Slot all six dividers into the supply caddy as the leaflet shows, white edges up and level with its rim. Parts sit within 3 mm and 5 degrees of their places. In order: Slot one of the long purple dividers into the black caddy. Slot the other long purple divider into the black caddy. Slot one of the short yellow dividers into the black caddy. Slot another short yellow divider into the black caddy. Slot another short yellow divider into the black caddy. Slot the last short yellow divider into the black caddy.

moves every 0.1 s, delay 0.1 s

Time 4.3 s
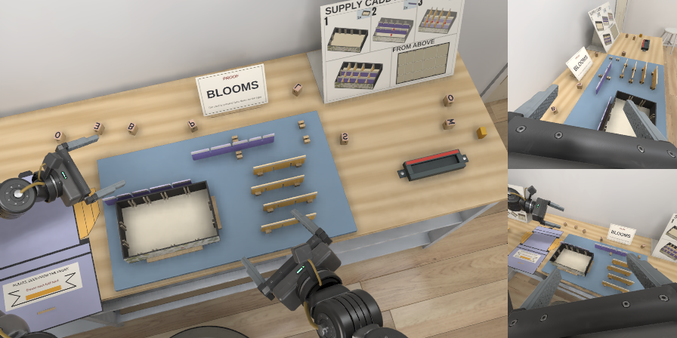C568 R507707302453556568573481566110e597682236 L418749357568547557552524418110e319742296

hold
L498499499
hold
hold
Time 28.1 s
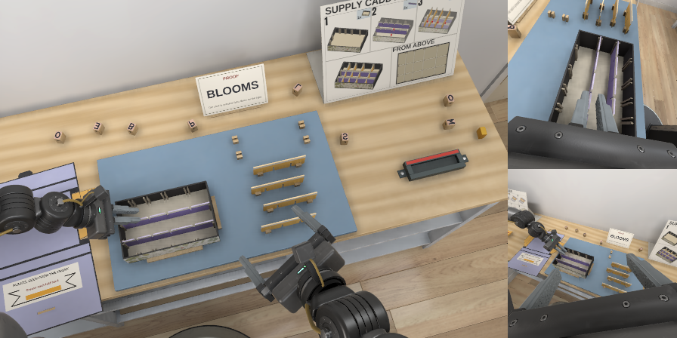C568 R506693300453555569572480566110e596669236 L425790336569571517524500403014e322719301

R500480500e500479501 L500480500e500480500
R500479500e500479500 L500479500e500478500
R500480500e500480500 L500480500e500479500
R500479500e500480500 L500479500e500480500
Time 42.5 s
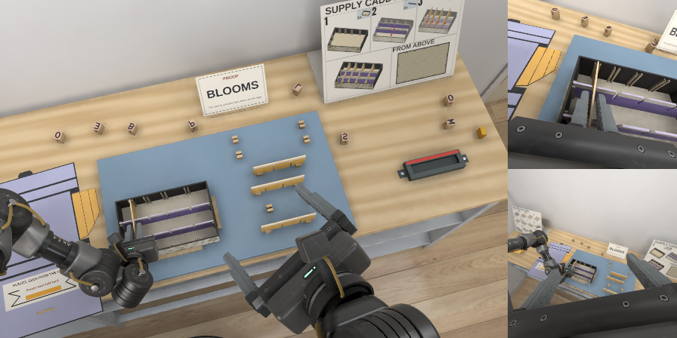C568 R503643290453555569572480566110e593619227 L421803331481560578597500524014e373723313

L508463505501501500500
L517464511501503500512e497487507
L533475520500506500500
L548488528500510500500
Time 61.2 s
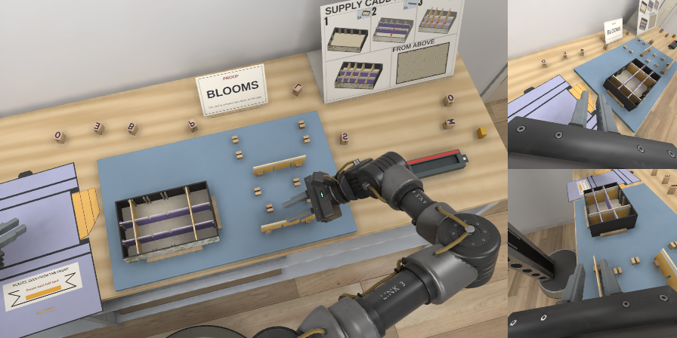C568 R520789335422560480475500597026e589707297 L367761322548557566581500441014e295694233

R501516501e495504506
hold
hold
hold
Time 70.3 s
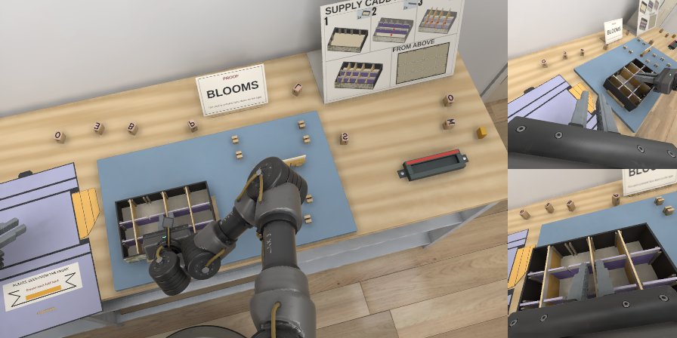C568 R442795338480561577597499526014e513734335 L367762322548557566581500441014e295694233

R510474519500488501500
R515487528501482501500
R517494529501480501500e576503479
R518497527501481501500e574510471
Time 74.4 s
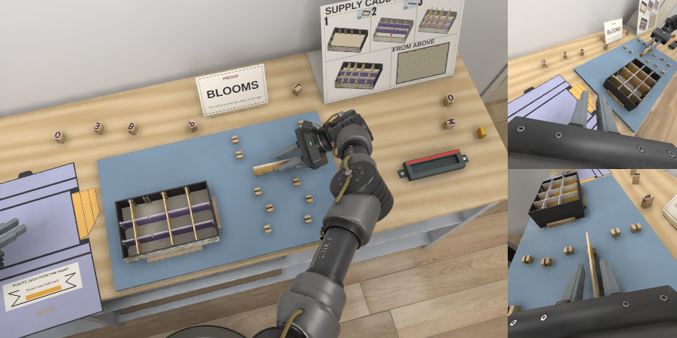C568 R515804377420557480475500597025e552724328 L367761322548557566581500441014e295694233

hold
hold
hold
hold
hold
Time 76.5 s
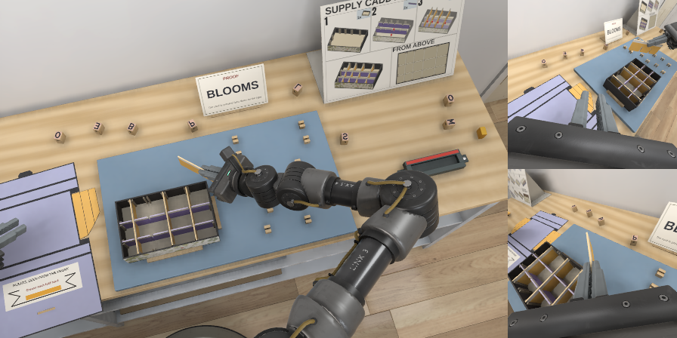C568 R461779358433557547557500582002e567715320 L367761322548557566581500441014e295694233

R459500476500524500500e448525529
R468501479500520500500e448522524
R478501484500515500500
R485500489501510500500
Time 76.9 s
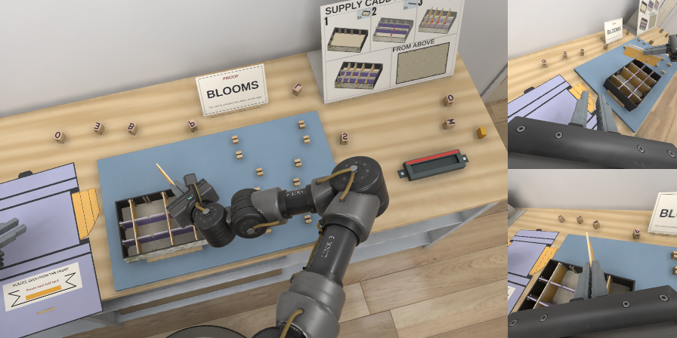C568 R447779350449557565579500562002e547723331 L367762322548557566581500441014e295694233

R489501491500507500500e478517504
R492501492500506500500e483522498
R488499492500504500500e487540490
R486498491501504500500e491563473
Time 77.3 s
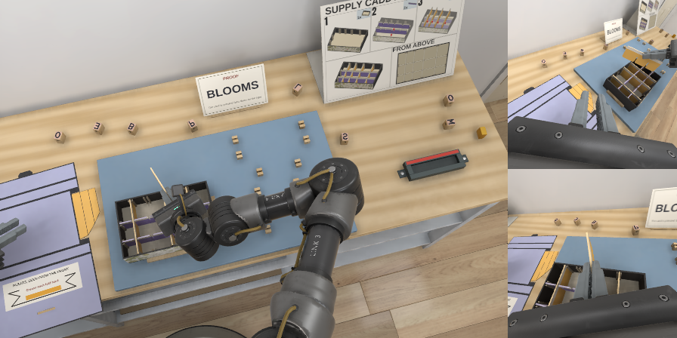C568 R442779346455557569583500555002e540733330 L367761322548557566581500441014e295694233

R492500493500507500500e491578458
R491501487500514500500e469569463
R481499479500519500500e442546480
R474504474501520499500
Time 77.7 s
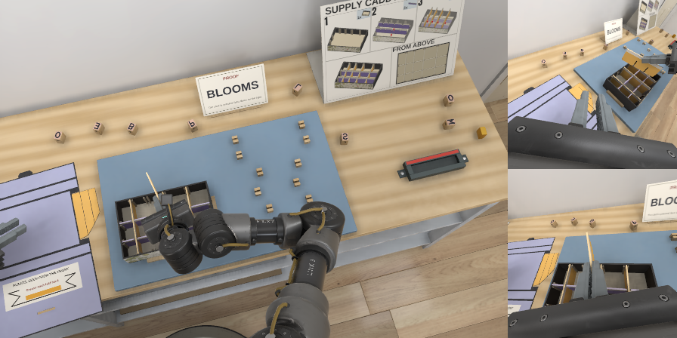C568 R437779341467557575592501540002e528761316 L368761321548557566581500441014e295694233

R476512477500517499500
R485518486501510500500
R495521493500504500500
R501514498
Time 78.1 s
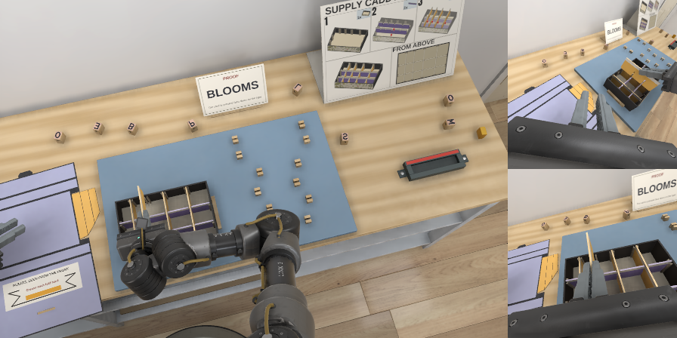C568 R430786334480556580597499524002e512763316 L367762321548557566581500441014e295694233

hold
hold
R499500500
hold
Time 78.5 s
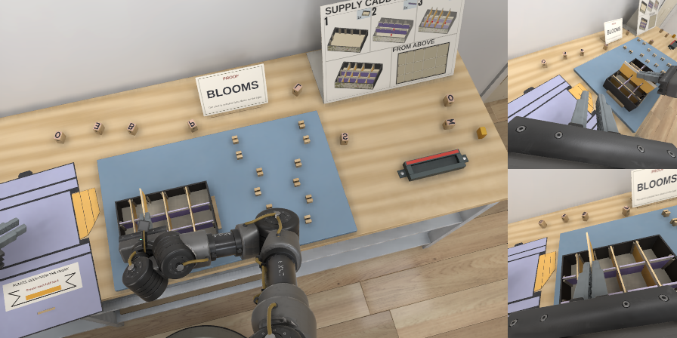C568 R430787334480557580597500524002e512763316 L367762322548557566581500441014e295694233

R500502500
R499504499
R499505499
R499505499
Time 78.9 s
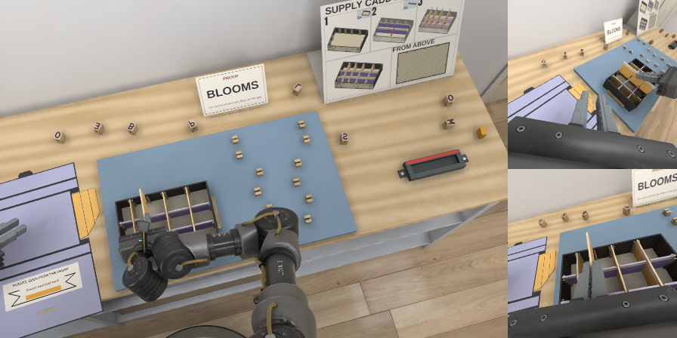C568 R430789334480557580597500524002e511763316 L367761322548557566581500441014e295694233

R500505500
R500505500
R500505500
R500505500
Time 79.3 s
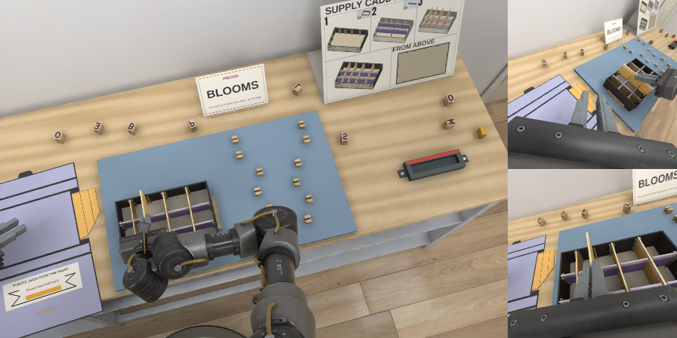C568 R430791334480557580597500524002e511762317 L367761322548557566581500441014e295694233

R500505500
R500505500
R500503500
hold
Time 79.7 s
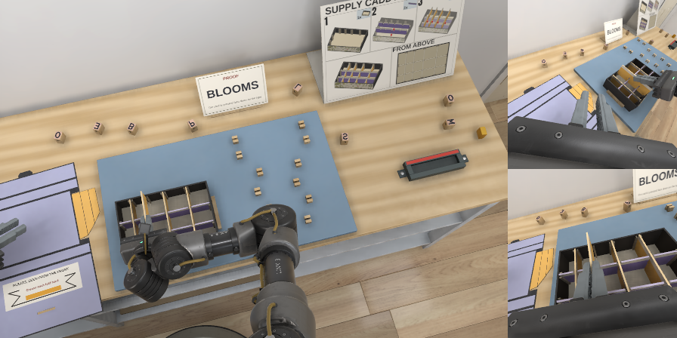C568 R430793334480557580597500524002e511762318 L367762322548557566581500441014e295694233

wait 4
R500499499
hold
hold
hold
R500507500
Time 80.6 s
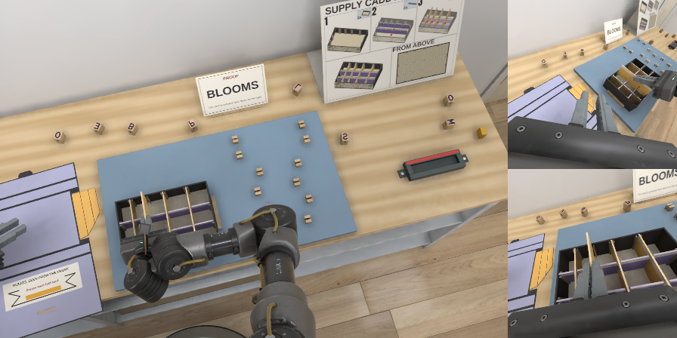C568 R430793334480557580597499524002e511762317 L367762322548557566581500441014e295694233

R500514500
R500518500
R500518500
R501516499499500501500
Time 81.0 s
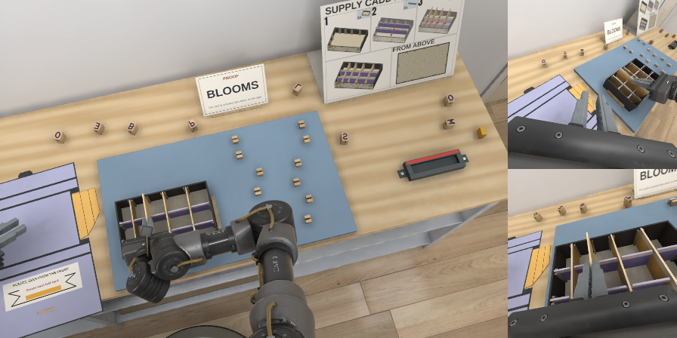C568 R430799334480557580597500524002e509759320 L367762322548557566581500441014e295694233

R501512500
R500507500
R500504500500500499512
hold
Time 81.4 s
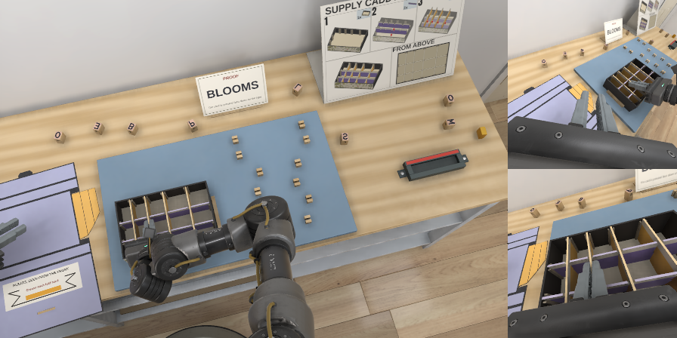C568 R430803334480557580597500524002e508758321 L367762322548557566581500441014e295694233

R501500500500500500500
R501500500
R500500500
hold
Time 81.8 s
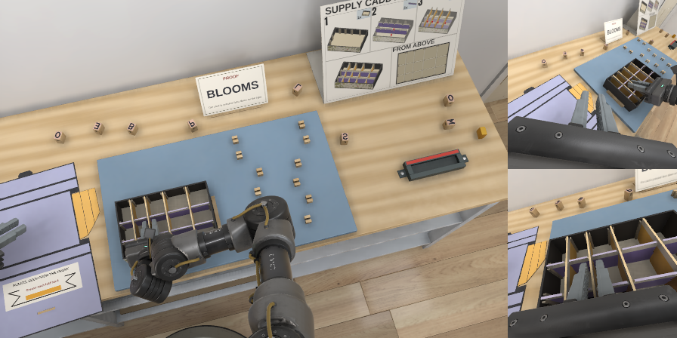C568 R430803334480557580597500524014e508758321 L367762322548557566581500441014e295694233

hold
R500488499
R500474499
R500460500500497500500
R499450500500493500540
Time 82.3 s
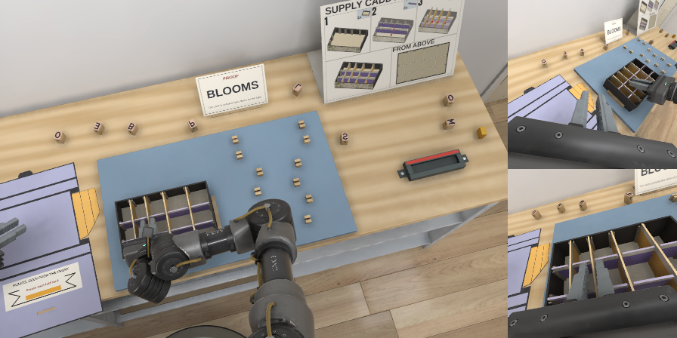C568 R430796333480557579597500525014e511762318 L367762322548557566581500441014e295694233

R498444499500486500540
R497445498500480500540e524512486
R496451498501479501540e520516481
R496459498501482501540e511520475
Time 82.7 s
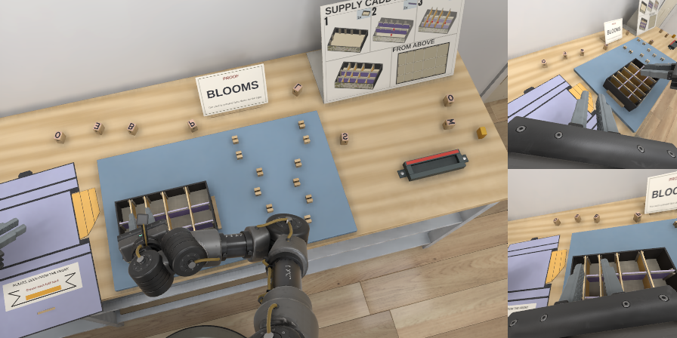C568 R429774333463558572589500545044e520769310 L367762322548557566581500441014e295694233

R497467499502485501539e502519476
R498474500502489501500e497513484
R499482500501492500500e495506493
R499491501501496500500e498500499
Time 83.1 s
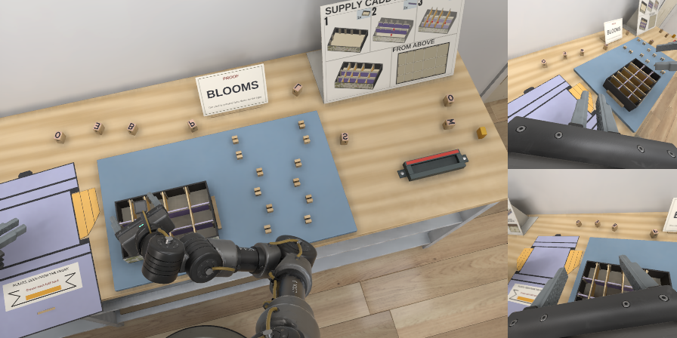C568 R428762332450558564579501561090e518775302 L367762321548557566581500441014e295694233

R500497501e501499501
hold
hold
hold
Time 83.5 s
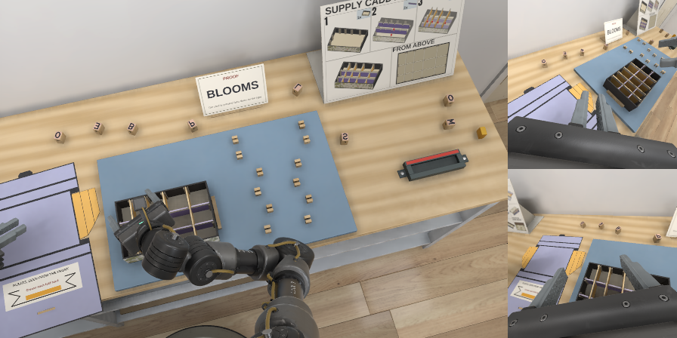C568 R428760332448557564578500563090e519775302 L367762322548557566581500441014e295694233

hold
hold
hold
hold
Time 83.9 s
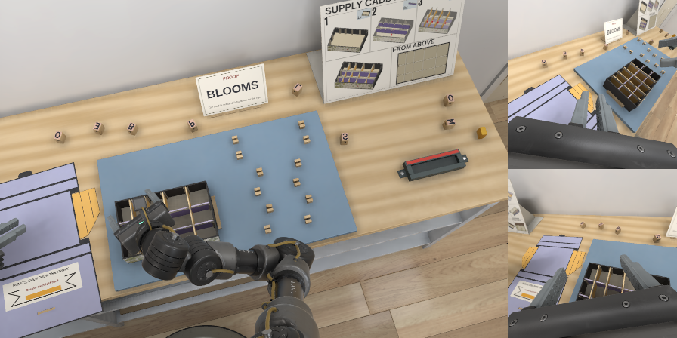C568 R428760332448557564578500563090e519775302 L367762322548557566581500441014e295694233

hold
hold
hold
hold
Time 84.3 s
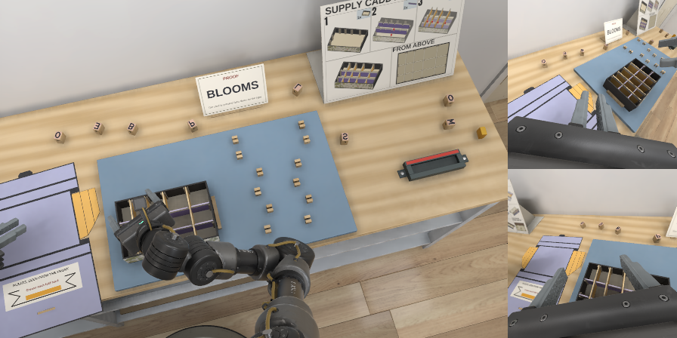C568 R428760332448557564578500563090e519775302 L367762322548557566581500441014e295694233

done
